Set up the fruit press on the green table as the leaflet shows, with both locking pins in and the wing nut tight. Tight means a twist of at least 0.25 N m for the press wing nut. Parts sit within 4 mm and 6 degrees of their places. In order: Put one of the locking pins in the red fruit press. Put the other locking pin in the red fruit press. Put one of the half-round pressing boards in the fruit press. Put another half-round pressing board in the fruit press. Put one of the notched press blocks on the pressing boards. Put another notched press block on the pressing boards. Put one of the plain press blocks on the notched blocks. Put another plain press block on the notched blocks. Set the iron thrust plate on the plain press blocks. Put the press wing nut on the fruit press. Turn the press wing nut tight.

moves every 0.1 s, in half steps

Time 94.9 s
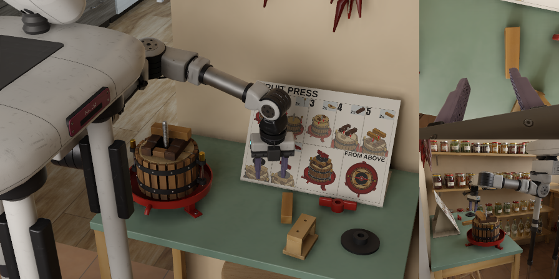C531 R541747613499599513600501501056e459672647

R574584479505528497500
R548576487503522498500
R525560495502514499500
R510534501
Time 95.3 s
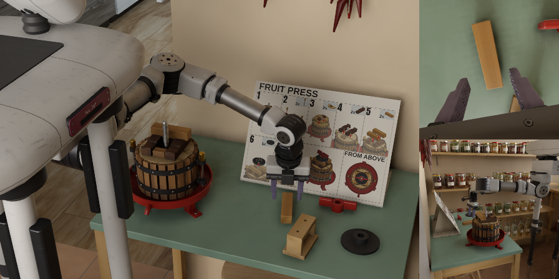C531 R550761610501599515599500488056e471681642

R504512502499502498500
hold
hold
R500528500
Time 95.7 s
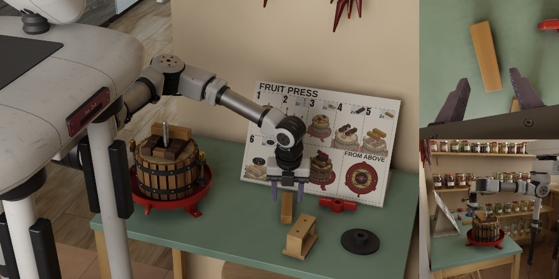C531 R551762611502599515599500487056e471682642

R500556500
R500562500
R501546502
R501526502
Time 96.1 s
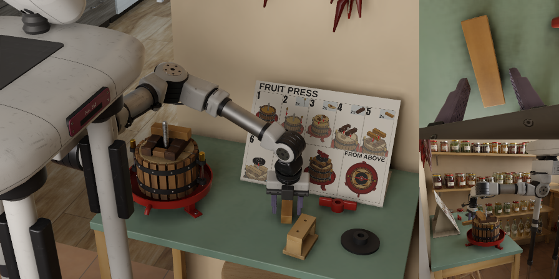C531 R551773611502599515599500487056e472688641

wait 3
R500500500500500500460
R500500500500500500460
R500500500500500500460
hold
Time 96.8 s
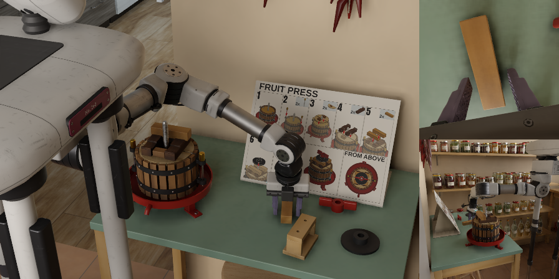C531 R551774611502599515599500487043e472688641

R499500498500500500460
R499500498500500500470
R500500500
hold
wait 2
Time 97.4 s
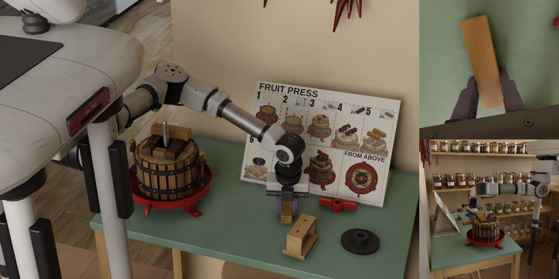C531 R551774611502599515599500487029e472688641

R500468500
R497434502
R483406503500496500500
R464396505501488502500
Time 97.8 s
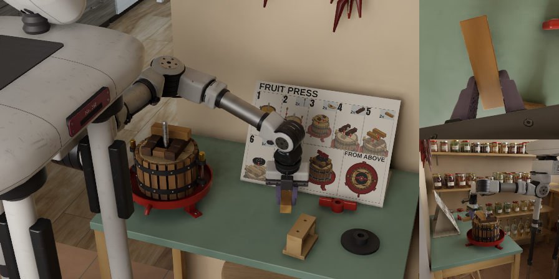C531 R549762611502599515599499488029e470682643

R441392503501476502500
R423398499500466500500
R411404495500458500500
R406408491498454501500
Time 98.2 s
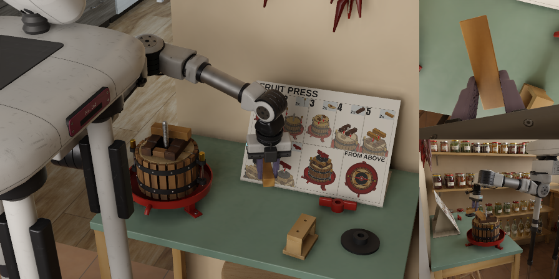C531 R534741611499599515599499510029e457668647

R403412486499450503500
R401414482499448503500e425454507
R398418484499444503500e424482513
R394424491498440501500e413484510
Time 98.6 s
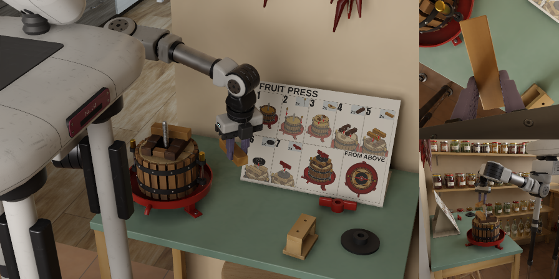C531 R513723608493599514589500546029e441659649

R389434501500436500500e397472503
R383446514501434502500e380466494
R382470533499436503500
R386494551498442501500
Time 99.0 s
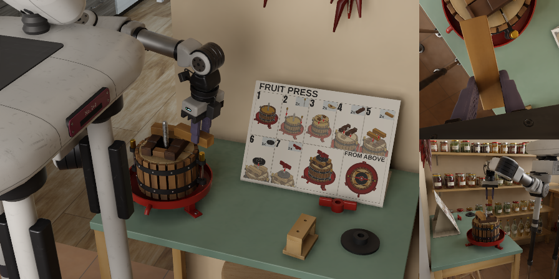C531 R489712610488599510559499581029e416653648

R399516565498454501500
R414532567498466501500
R439540555501480502500
R462538539
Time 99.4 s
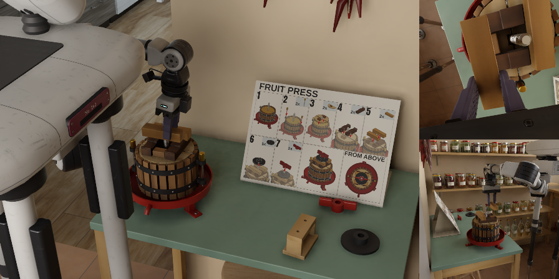C531 R471717623486599505537500593029e392658644

R484524521
R495508508500500500500
hold
hold
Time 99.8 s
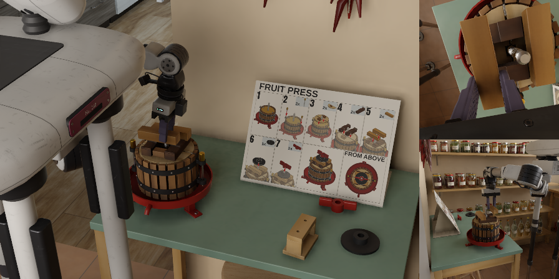C531 R469720626486599506536500593029e389660644

R503506505492500502500
R503514510484500505500
R503520512481500507500
R503522512485500506500
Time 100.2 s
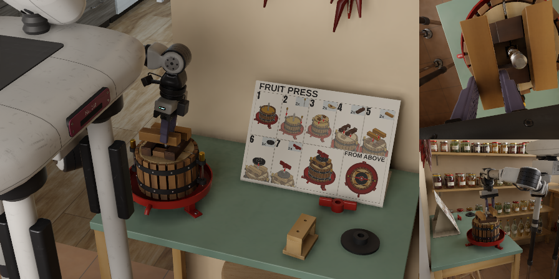C531 R469723628483598497536509593029e390664645

R502518508490500503500
R501514502
R500512500
R500510500
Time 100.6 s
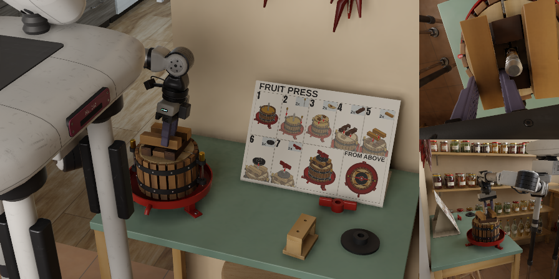C531 R470726629481598492536514592029e391666646

R501506502
R502502503504500500500
R502502503510500497500
R500504500513500495500
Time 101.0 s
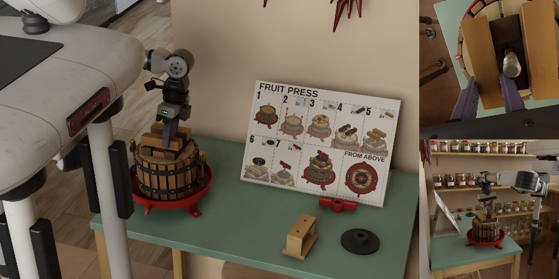C531 R470727629482598496536511593029e391666646

R498504497515500494500
R498502497515500494500
R499502498510500497500
hold
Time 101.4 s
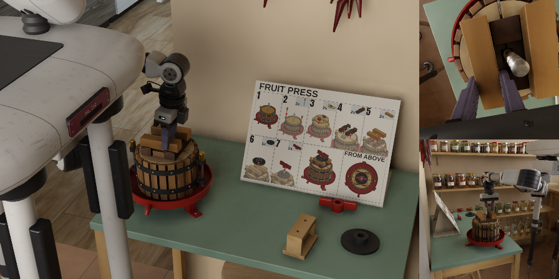C531 R470728629486599505536500593029e389664645

R500502500
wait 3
R500500500500500500510
R500500500500500500507
hold
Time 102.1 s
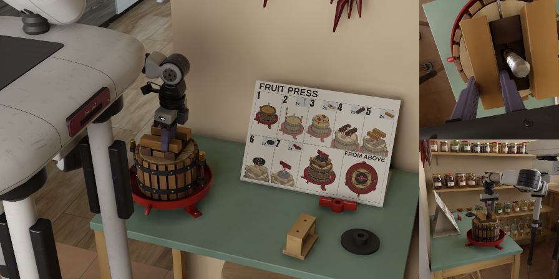C531 R470728629486599505536500593029e389664645

hold
hold
hold
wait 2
R502472499
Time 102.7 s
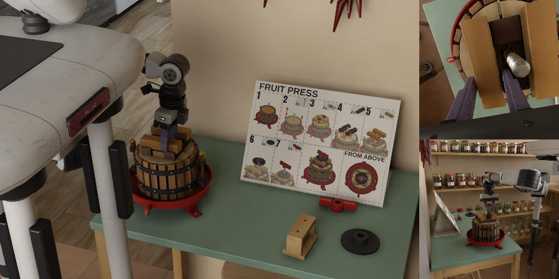C531 R470728629486599505536500593036e389664645

R508446498
R521438492
R542450484500500500528
R580474474500502500500
